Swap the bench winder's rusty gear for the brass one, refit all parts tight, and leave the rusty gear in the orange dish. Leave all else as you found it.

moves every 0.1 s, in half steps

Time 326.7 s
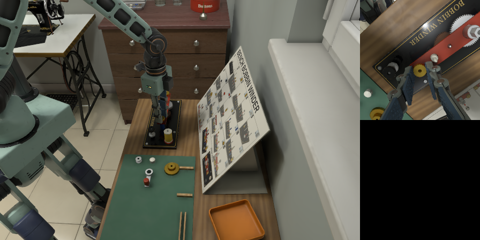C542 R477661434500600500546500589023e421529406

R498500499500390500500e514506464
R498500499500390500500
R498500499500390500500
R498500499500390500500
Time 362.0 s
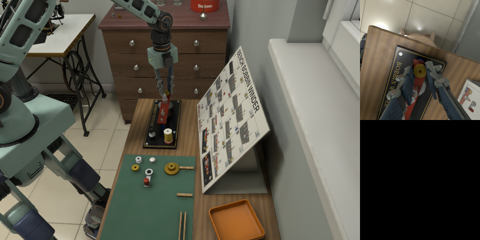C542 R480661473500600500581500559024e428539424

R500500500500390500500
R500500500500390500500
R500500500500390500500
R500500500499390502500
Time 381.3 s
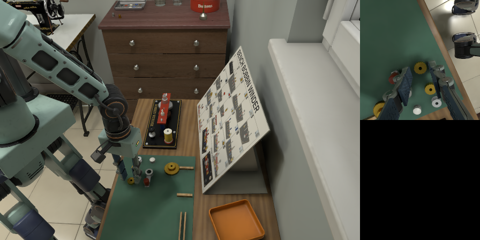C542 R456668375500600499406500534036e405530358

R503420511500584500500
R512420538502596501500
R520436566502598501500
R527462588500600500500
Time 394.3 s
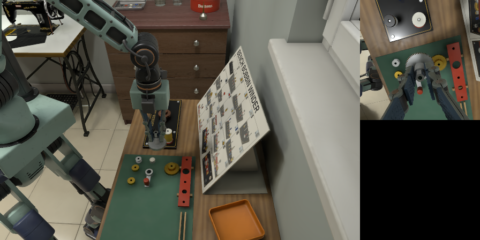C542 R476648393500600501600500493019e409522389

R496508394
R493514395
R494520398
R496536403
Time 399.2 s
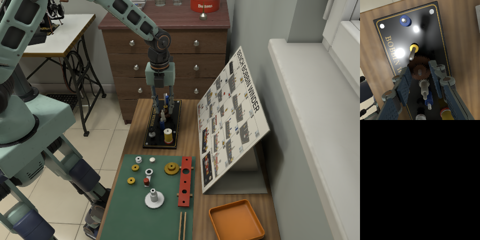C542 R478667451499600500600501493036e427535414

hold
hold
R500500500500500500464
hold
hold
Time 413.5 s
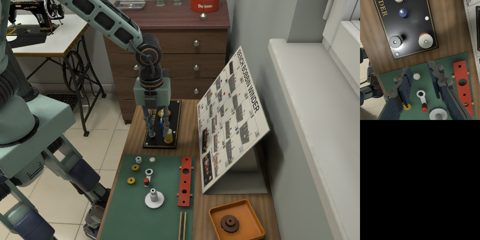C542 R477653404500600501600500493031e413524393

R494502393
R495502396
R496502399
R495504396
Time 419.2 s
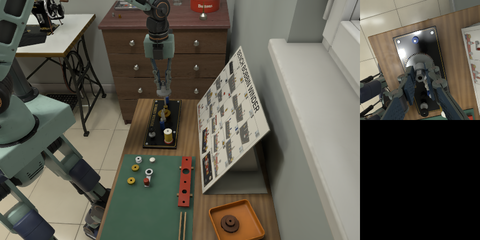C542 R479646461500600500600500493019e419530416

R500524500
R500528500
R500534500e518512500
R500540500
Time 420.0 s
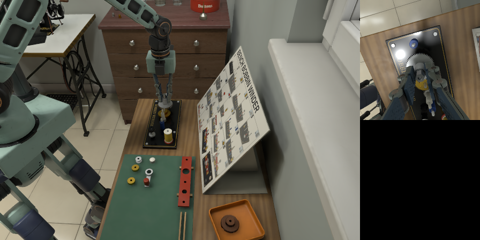C542 R479661461500600500600500493019e426535419

R500512500
hold
hold
R500500500500500500513
hold
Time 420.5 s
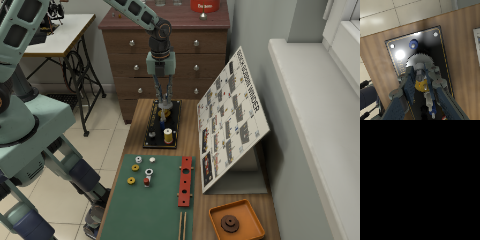C542 R479662461500600500600500493020e426536419

hold
hold
hold
R500492500
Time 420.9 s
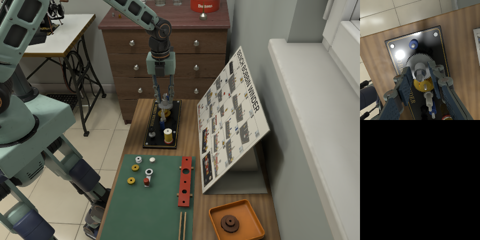C542 R479662461500600500600500493032e426536419

R500482500
R500470500
R500462500
R500458500
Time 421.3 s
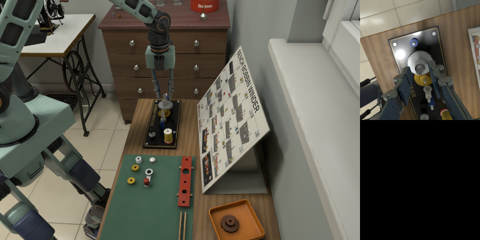C542 R479655461500600500600500493032e423533418

R501462494500500500510
R507474465
R514486433
R520496409
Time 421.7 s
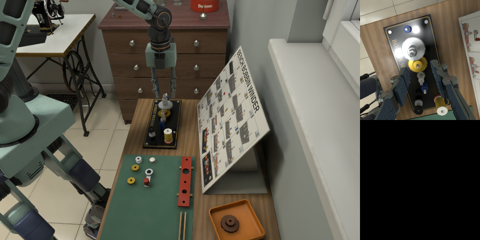C542 R481650451500600500600500493042e420530413

R521504403
R520508400
R521508398
R521506398
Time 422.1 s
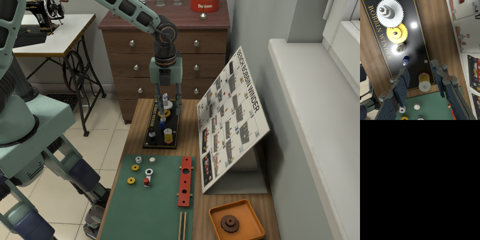C542 R486651432500600501600500493042e421529404

R520506400
R520508400e508504454
R520508400e509508453
R520506400
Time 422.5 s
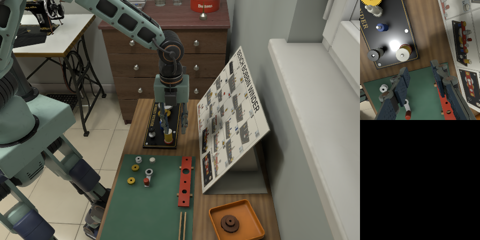C542 R491653407500600501600500493042e422529394

R520506400
R522510401
R521516403
R519528406
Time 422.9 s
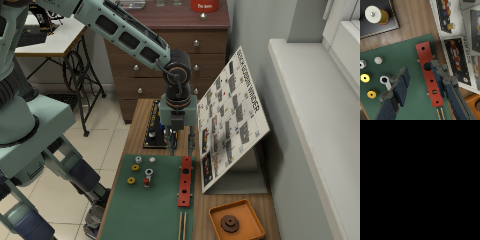C542 R496656385500600501600500493042e425532385

R516544416
R510554445
R506554471
R503532490
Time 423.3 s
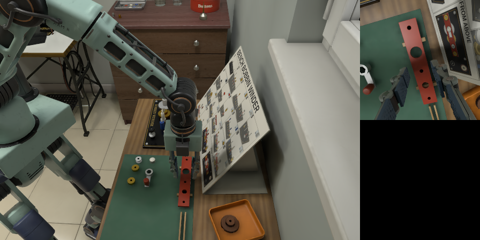C542 R498667375500600501600500493042e431539379

R501510498
hold
hold
R500512500
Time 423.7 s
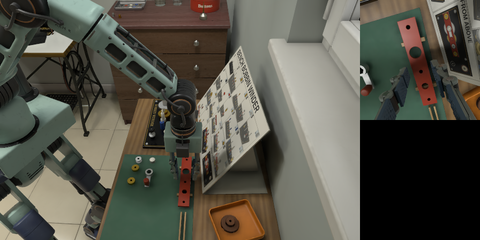C542 R498667375500600500600500493042e431540379

R500524500
R499526502
R499518502
hold
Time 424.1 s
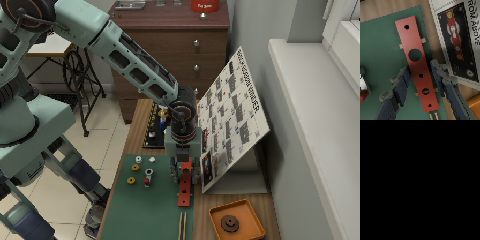C542 R498672375500600500600500493042e433542379

R500502500
R500500500500500500460
R500500500500500500460
R500500500500500500460
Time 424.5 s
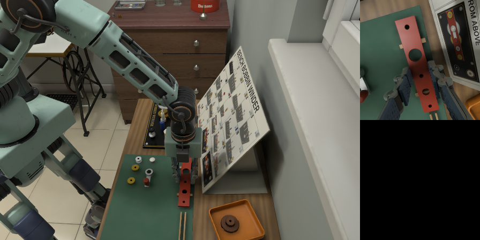C542 R498672375500600500600500493031e433542379

hold
hold
hold
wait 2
R500492500
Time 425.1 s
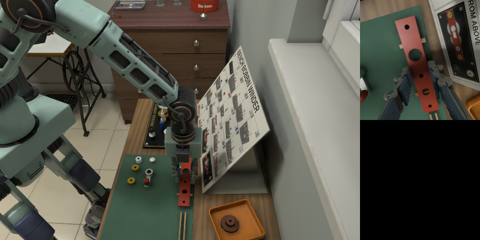C542 R498672375500600500600500493031e434542379

R499482502
R497462514
R493446530
R488444559
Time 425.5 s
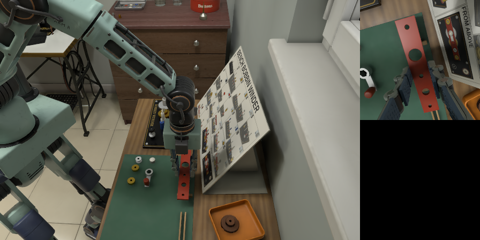C542 R497665378500600500600500493031e430538381

R482454583
R478466599e477474540
R478474604
R477476605
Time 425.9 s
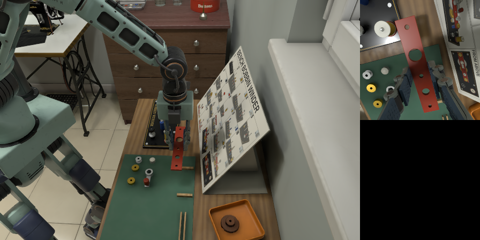C542 R492656398501600500600499493031e424531390

R477478605
R478478604
R477478605
R476478604
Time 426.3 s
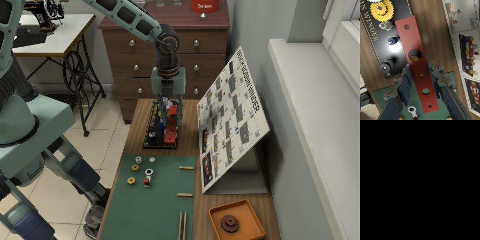C542 R487652421500600500600500493031e420528400

R476478604
R478480604
R477488601
R483510581
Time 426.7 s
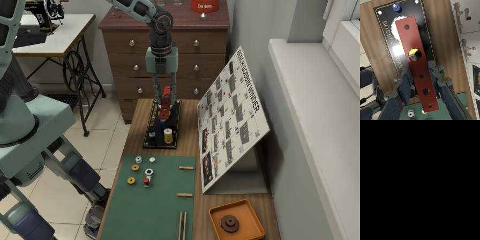C542 R482648444500600500600500493031e418528409

R487532556
R492530532
R495518513
R496508503
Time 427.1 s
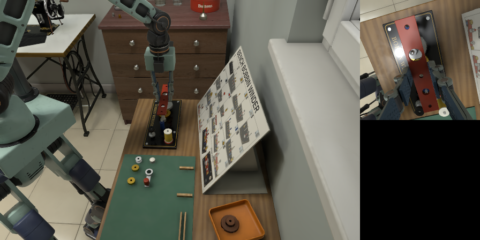C542 R479653452500600500600500493031e421530414

R498506499
hold
hold
hold
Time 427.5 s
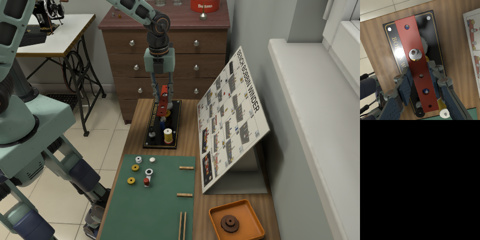C542 R479654452500600500600500493031e421530414

R498502504
R496506507
R497514505
R497522501
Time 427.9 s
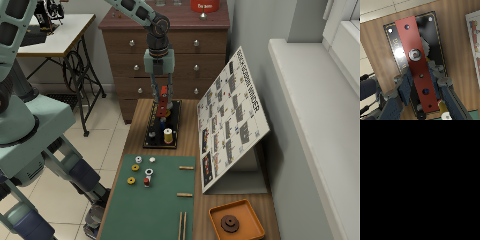C542 R479656453500600500600500493031e421531414

R498526499
R500526500
R500524500
R502524501e514512498
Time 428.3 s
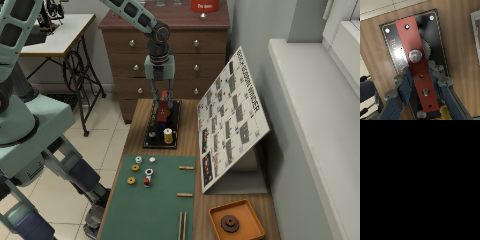C542 R479662453500600500600500493031e424533416

R500520500
R500516500
hold
hold
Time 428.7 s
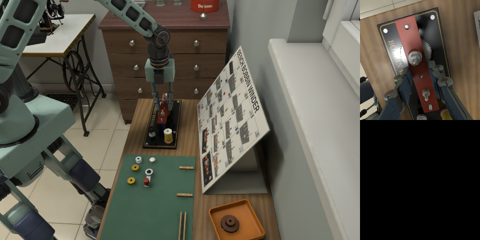C542 R479664453500600500600500493031e426535416

R500502500500500500511
hold
hold
hold
R500498500
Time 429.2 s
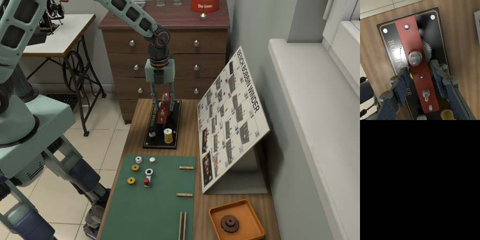C542 R479665453500600500600500493042e426535416

R500484500
R499466497500494500491
R497452485500460500500
R491450469500422500500
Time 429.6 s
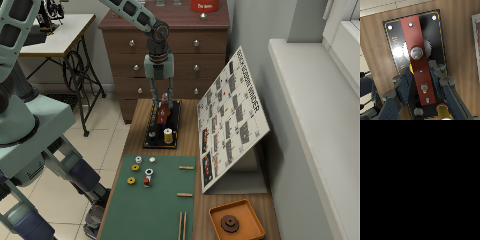C542 R478660453500600500600500499036e423532413

R483462446500406500500
R474478428499402502500
R471494420499402502500
R472502418499402502500e483486437
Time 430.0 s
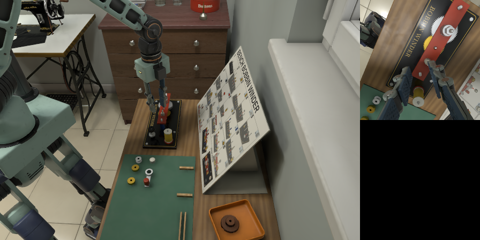C542 R474653437501600500571499571033e417526400

R472506418499402502500
R474506419499402502500
R472506418499402502500
R473504416500402500500
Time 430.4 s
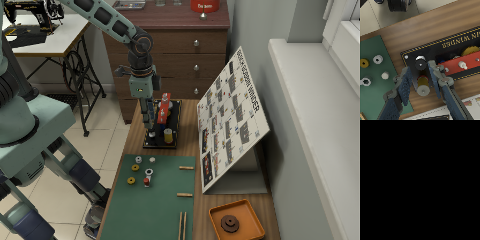C542 R468654419500600500504500600033e412524388

R472504418499402502500
R472506418499402502500
R474512419499402502500e477502441
R473520421500402500500e480508438
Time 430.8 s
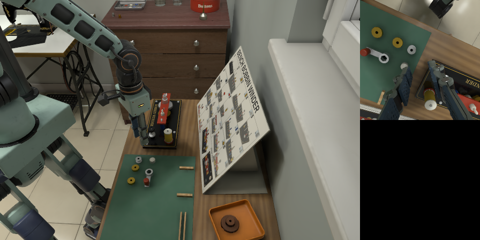C542 R463655404500600500443500582033e406523376

R477534427500402500500e492516437
R479546440498410499500e506526440
R488550462497444501500e519526458
R495544484499480502500e527522482
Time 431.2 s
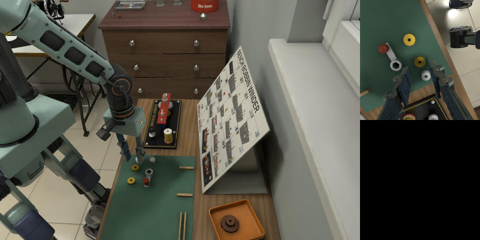C542 R458665388500600500403500526033e406528363

R498526495e518510496
Re505502503
hold
hold
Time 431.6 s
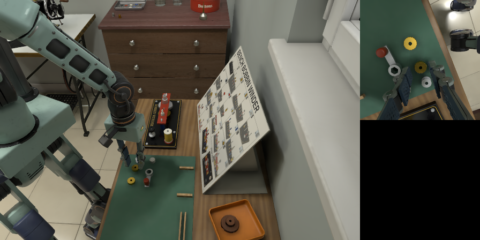C542 R458668388500600500403500524033e409529363

R499512502
R499522502
R499524502
R500518500
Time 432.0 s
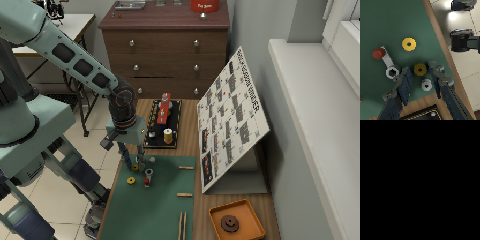C542 R457672388500600500403500525033e412531363

R500510500
hold
hold
R500500500500500500467
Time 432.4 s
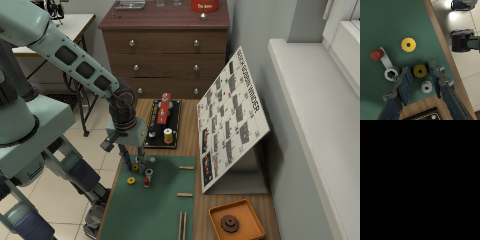C542 R457673388500600500403500525033e413532363

hold
hold
hold
hold
